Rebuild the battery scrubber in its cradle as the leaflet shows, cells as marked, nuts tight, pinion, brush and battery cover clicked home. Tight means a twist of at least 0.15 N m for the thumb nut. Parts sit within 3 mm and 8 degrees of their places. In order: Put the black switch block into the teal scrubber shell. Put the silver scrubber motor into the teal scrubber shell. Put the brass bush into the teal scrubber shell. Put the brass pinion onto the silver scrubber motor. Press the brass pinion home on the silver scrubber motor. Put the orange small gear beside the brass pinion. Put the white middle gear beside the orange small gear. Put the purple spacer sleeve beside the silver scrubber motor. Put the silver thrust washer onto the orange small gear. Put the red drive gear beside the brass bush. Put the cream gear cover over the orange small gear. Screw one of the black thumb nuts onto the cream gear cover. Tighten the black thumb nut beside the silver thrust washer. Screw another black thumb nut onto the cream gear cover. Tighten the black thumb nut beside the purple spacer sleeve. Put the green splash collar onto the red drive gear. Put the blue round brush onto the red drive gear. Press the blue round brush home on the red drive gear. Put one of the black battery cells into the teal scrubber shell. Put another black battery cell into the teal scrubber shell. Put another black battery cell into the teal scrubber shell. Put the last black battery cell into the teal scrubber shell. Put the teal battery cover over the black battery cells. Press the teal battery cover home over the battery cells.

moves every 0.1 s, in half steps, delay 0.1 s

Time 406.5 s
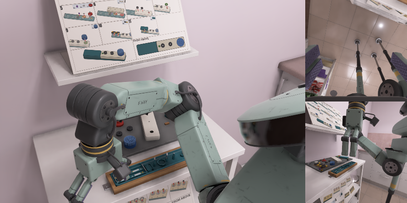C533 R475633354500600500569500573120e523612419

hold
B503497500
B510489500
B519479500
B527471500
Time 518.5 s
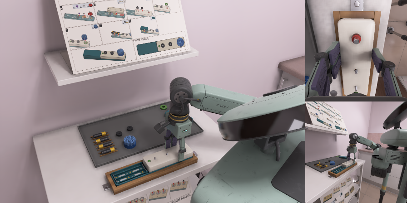C533 R524674434500600500545500411057e610639423

R500504500500500500510
R500504500500500500506
R500502500
hold
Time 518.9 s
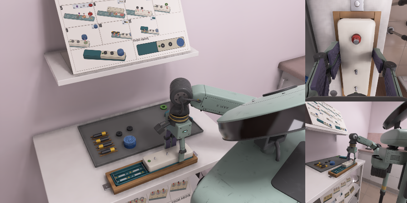C533 R524674434500600500545500411063e610639423

R500492500
R500484500
R500476500
R500474500
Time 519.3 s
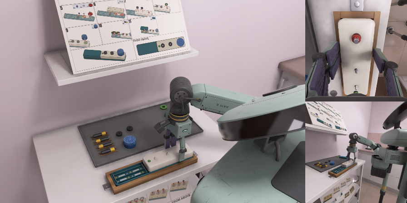C533 R524673434500600500545500411063e610639423

R491474511502494501500
R472474529502484507500
R452482549504474511500
R438494563507466517500e464524548
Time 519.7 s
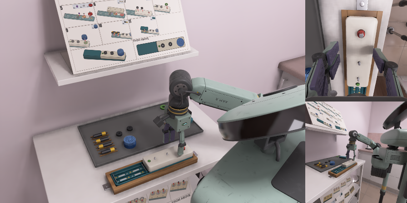C533 R522667437498600501550502413063e607637425

R429506573510462522500
R425518578513460527500
R421526582519458533500
R418530585524458534500
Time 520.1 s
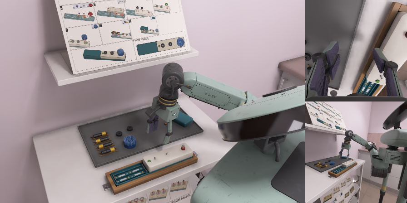C533 R508668451483598504569515429063e600645436

R421526582525460529500
R426518576526462522500
R434510567524466513500
R442504558519472503500
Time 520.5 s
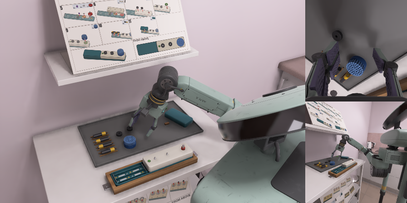C533 R491673467461592510581539456063e593659444

R457500540514480499500
R479498521
hold
hold
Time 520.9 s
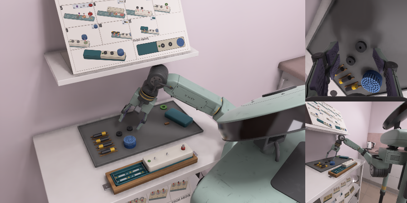C533 R482673476459590513586543472063e586660448

hold
R500506500500500500471
R498512499498500496500
R494522500491500471500
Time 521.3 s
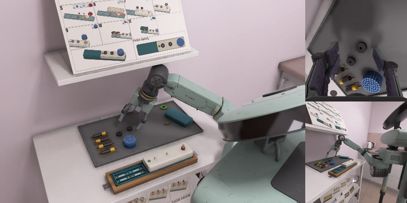C533 R483674476459590513586544472063e586660448

R492528503482500447500
R489528504480500440500e392420518
R493524502485500450500e407424504
R497512500492500469500e444448497
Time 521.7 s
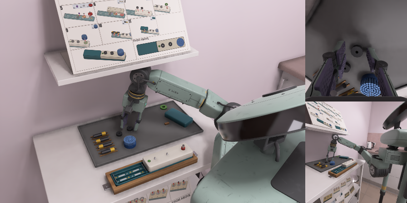C533 R481679477486599504594514470035e571650451

hold
hold
R500500500
R498500499500500500481
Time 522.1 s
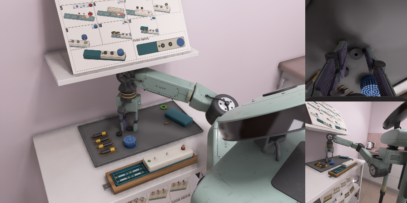C533 R481681477500600500595500469034e564643451

hold
R500500500
hold
hold
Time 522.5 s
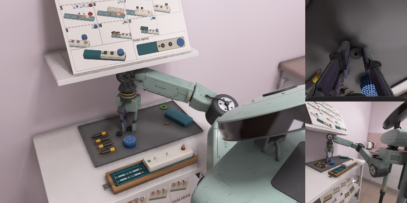C533 R481681477500600500595500469023e564643451

hold
hold
R500500500500500500490
R500498500502500504500
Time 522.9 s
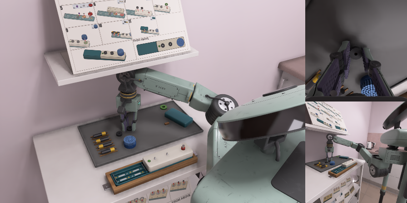C533 R481681477500600500595500469022e564643451

R503490500507500522500
R511480494514496542500
R534476474519474551500
R553476448523450547500
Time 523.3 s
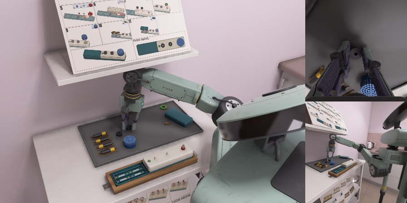C533 R481679476486599505594515471022e573646450

R567472426526430525500
R572466411528418501500
R572460398528408480500e535494475
R568460395523404464500e522440469
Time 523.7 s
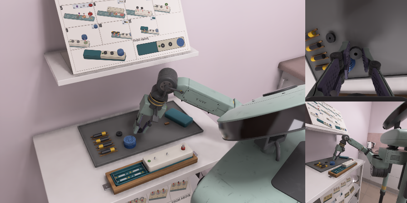C533 R494673462462592510592535519022e596658442

R565462395515402455500e507406464
R559464398509404453500e487418478
R550472411501414456500e469452502
R541480425496426462500e463474515
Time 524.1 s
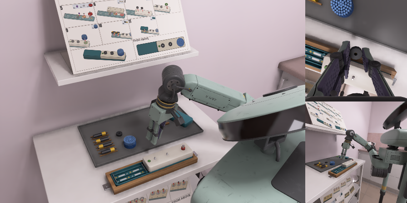C533 R508665441483598505564507576022e599644436

R525496456494456476500
R510510482498482490500
hold
R498506499
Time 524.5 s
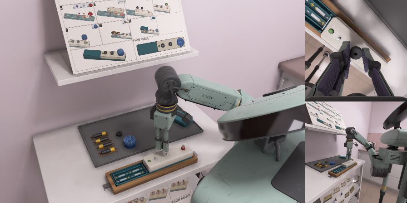C533 R513663431500600501535500594022e595642438

R500500500498500499500
R500500500
hold
R501500498
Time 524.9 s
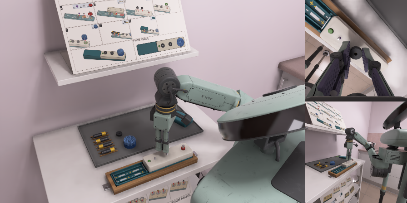C533 R513664431500600500535500594022e594642438

R510502498e515498489
R520504496e527494478
R517512496e528494477
R508518497e520494483
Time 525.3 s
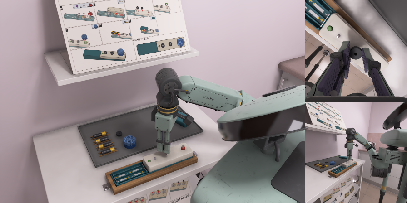C533 R515665431500600500535500594022e597642436

R503520500e514498491
R500514500
R500510500
R500508500
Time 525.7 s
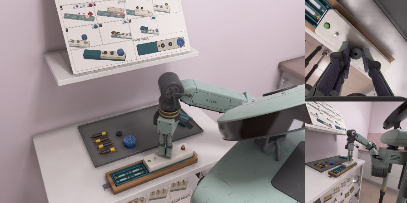C533 R516668431500600500535500594022e600641434

R500512500
R500514500
hold
hold
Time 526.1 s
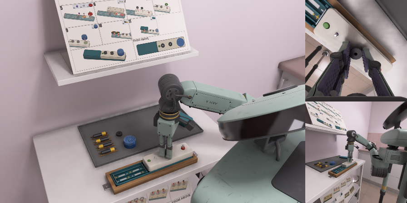C533 R516669430500600500535500594022e600642434

hold
R500504503502548501500
R500504503502596501500
R500504503500620500500e516462463
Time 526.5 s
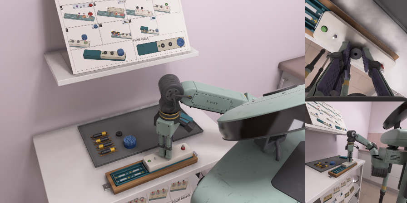C533 R516669430500600500554500584022e601640433

R500504503500620500500e504492490
R500504503500622500500e502504501
R500504503502620501500e500502500
R500504503502622501500e502504501
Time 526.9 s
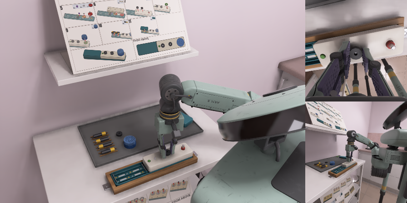C533 R517669430500600500599500515022e603636428

R500504503500620500500e500502500
R500504503500620500500e501500498
R500504503501622498500e502504501
R500504503501622498500e502502501
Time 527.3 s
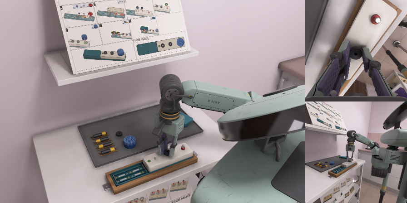C533 R517669430500600500577500436022e603636428

R500504503500622500500e502504501
R500504503500620500500e502502501
R500504503501622498500e503500500
R500504503501620498500e499500502
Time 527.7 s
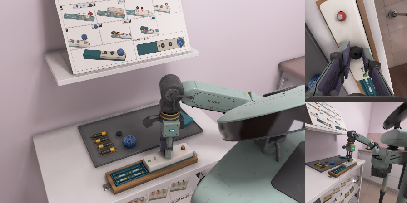C533 R517669430500600500502500400022e603636428

R500504503500620500500e499502502
R500504503500620500500e500504503
R500504503500622500500e499502502
R500504503500622500500e500502500
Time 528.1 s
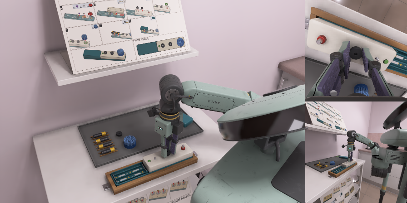C533 R516669430500600500426500433022e603636428

R500504503500622500500e497504503
R500504503500624500500e499502502
R500504503500622500500e499500502
R500504503500622500500e499502502
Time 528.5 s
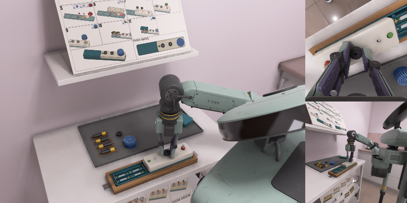C533 R516669430500600500401500511022e602636429

R500504503500622500500e499502502
R500504503500622500500e500502500
R500504503500616500500e500502500
R500504503500572500500
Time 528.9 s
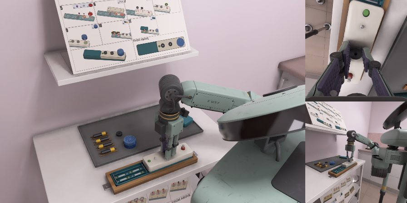C533 R516669430500600500444500583022e602636429

R500504503500530500500e500500500
hold
hold
R499504502500500500510
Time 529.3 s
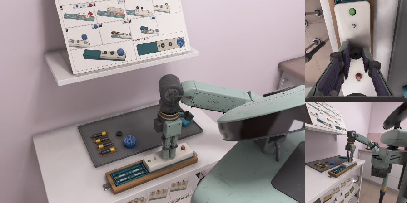C533 R516669430500600500463500593022e602635428

R500504503500500500506
hold
R500498500
R498498499500492500500
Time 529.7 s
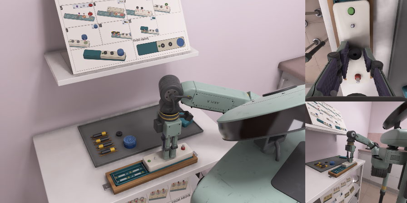C533 R516670431500600500463500593028e603636429

R500498500500452500500e498506506
R502498501500406500500e494522519
R500498500500380500500e494526522
R498498499500374500500e493520518
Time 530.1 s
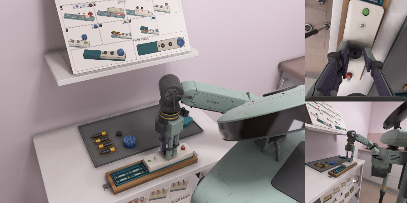C533 R516669430500600500427500568028e602638430

R500498500500378500500e497504503
R500498500500374500500e502494494
R500500500500376500500e503496497
R501500498500374500500e499504504
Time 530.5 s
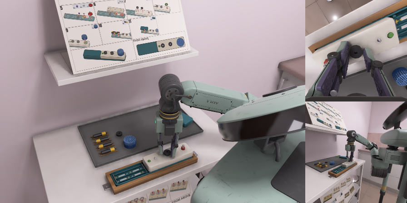C533 R516669430500600500401500487028e601639432

R501500498500374500500e499504504
R500500500500374500500e501496496
R500500500500376500500e501496496
R500500500500376500500e503498497
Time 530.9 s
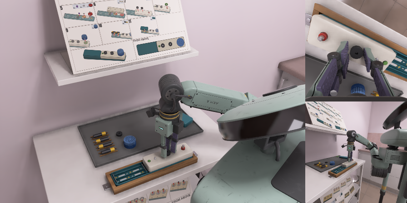C533 R516669430500600500448500414028e601640432

R500500500500374500500e500502503
R500500500500376500500e501498498
R500500500500376500500e500502500
R500500500500374500500e501500498
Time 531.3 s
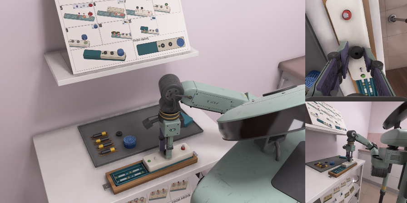C533 R516669430500600500533500406028e601639432

R500500500500372500500e500504503
R502500501500376500500e501498498
R502500501500376500500e500502500
R500500500500376500500e501498498
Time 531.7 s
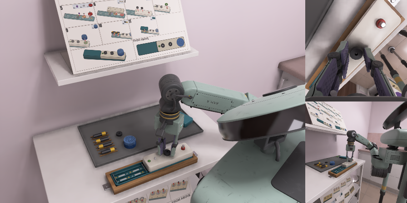C533 R517669430500600500595500468028e601640432

R500500500500376500500e497502503
R500500500500376500500e500498500
R500500500500376500500e499502502
R500500500500374500500e495506506
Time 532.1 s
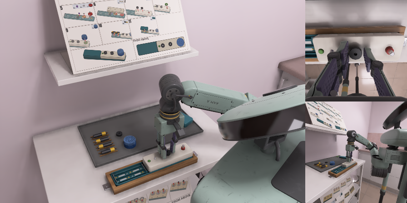C533 R517669430500600500585500552028e601640432

R499500502500372500500e485530527
R499500502500384500500e486530525
R500502500500424500500
R501500498501470498500
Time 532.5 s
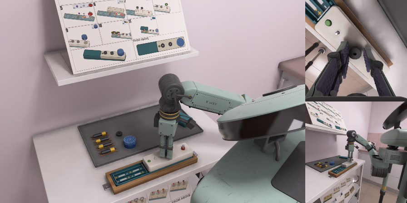C533 R516669431500600500517500599028e599644436

Re500496500
R500500500500500500500
hold
R499500502500500500487
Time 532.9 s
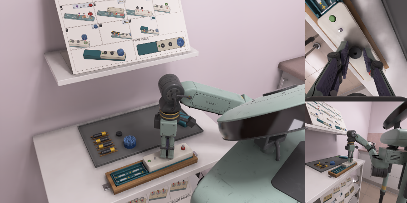C533 R517669430500600500511500599028e599645436

hold
R500500500
hold
hold
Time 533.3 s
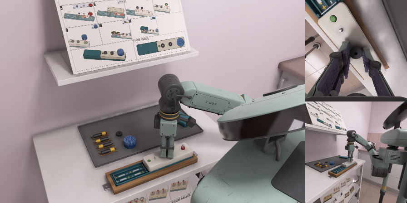C533 R516669430500600500511500599023e599645436

hold
R500502503500500500490
hold
R500502503500510500500
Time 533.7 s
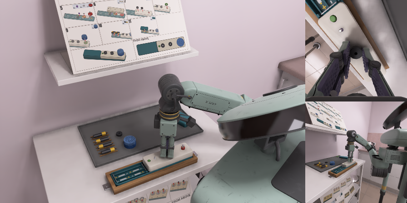C533 R516669430500600500511500599022e599645437

R502502501500550500500e518468470
R502502501500596500500
R502502501500620500500e520452456
R502502501500624500500e508478478
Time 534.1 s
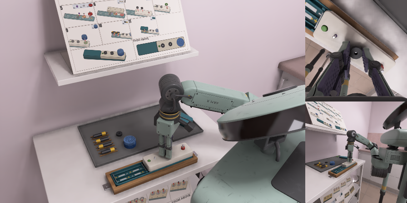C533 R516669430500600500553500585022e601639431

R502502501500626500500e504498495
R502502501502628501500e503500497
R502502501500626503500e503504500
R500502503500628503500e504502498
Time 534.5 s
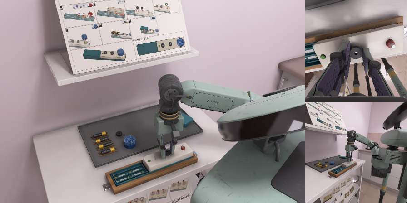C533 R516669430501600501599499513022e602635429

R500500503499628502500e502504501
R500500503502628501500e502506501
R500500503502628501500e502506501
R500500503502628501500e503502500
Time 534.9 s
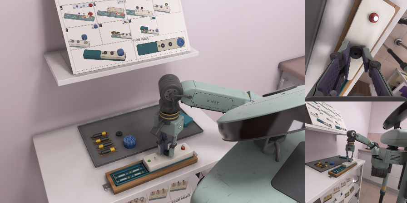C533 R516669430501600500572500431022e602636429

R500500503502626501500e504500498
R500500503502626501500e503502500
R500500503502628501500e503502500
R500500503502626501500e502504501
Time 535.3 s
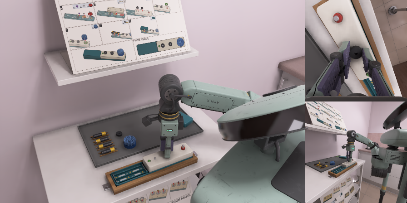C533 R516669430500600500491500400022e602636429

R500500503502626501500e501502498
R500500503500628500500e500502500
R500500503500626500500e501498498
R500500503502628501500e502502501
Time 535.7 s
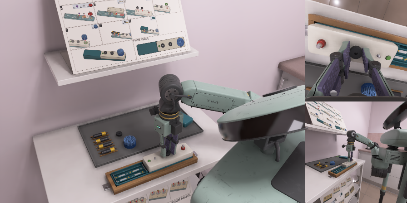C533 R516669430500600500417500444022e602636429

R500500503502626501500e500506503
R500500503500628500500e500502500
R500500503500626500500e500500500
R500500503500626500500e501500498
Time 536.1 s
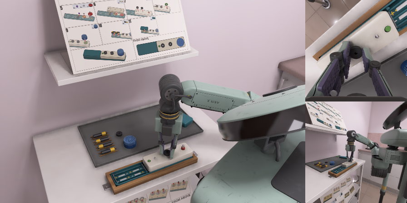C533 R516669430500600499404500530022e602636429

R500500503502624501500e500502500
R500500503502618501500e503500497
R500500503502578501500
R499500502500534500500e501496496
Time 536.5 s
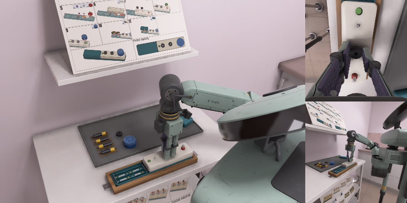C533 R516669430500600500457500590022e603636429

hold
hold
R499500502502502501510
R500500503502502501506
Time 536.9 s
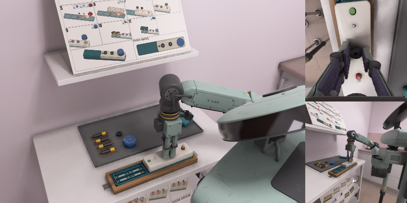C533 R516669430500600499463501593022e603635428

hold
R500500500
R498500499500492500500
R498500499500450500500e495510512
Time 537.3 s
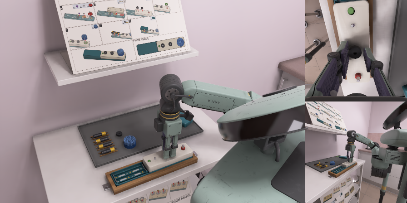C533 R516669430500600500464500593028e603635428

R500500500500404500500e492522522
R500500500500382500500e492524522
R500500500500374500500e491518516
R500500500501372498500e495504506
